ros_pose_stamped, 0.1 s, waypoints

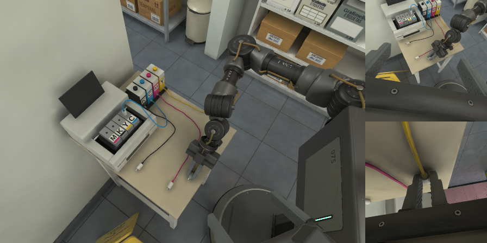R 452 -31 16, 21 62 -76, -95 31 0, 14. L 348 149 489, 53 -59 -61, -81 -57 -14, 110. Camera 446 241 902, 10 -47 -88, -96 -27 4
right_pose: {position: {x: 0.4522, y: -0.0311, z: 0.0158}, orientation: {x: -0.549, y: 0.759, z: 0.205, w: 0.284}}
right_gripper: {position: 0.0142}
left_pose: {position: {x: 0.3475, y: 0.1488, z: 0.4891}, orientation: {x: 0.783, y: -0.438, z: 0.418, w: 0.146}}
left_gripper: {position: 0.1100}

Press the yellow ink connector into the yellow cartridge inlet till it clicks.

right_pose: {position: {x: 0.4522, y: -0.0305, z: 0.0164}, orientation: {x: -0.549, y: 0.759, z: 0.205, w: 0.284}}
right_gripper: {position: 0.0000}
left_pose: {position: {x: 0.3474, y: 0.1489, z: 0.4891}, orientation: {x: 0.785, y: -0.434, z: 0.418, w: 0.144}}
